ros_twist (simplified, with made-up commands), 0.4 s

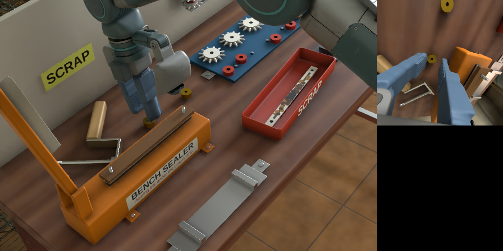R 639 265 46, -19 -9 -98, -89 -40 20, 30. Base. Camera -109 459 740, 68 -24 -69, -41 -91 -8

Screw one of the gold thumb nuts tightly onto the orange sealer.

twist: {linear: {x: 0.000, y: -0.001, z: -0.018}, angular: {x: 0.00, y: 0.00, z: 0.00}}
gripper: {position: 0.030}
cmd_vel: {linear: {x: 0.000, y: 0.000}, angular: {z: 0.000}}
